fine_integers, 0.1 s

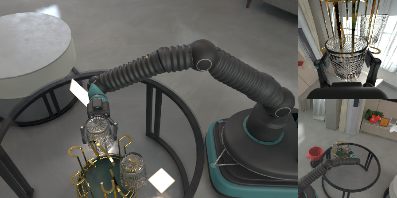R 722 273 161, -18 98 1, -98 -18 0, 79. Camera 562 736 855, 1 -68 -74, -100 -3 1
72176,27309,16133,-13367,11154,13466,7871

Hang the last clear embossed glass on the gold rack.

72171,27313,13299,-13396,11179,13456,6097
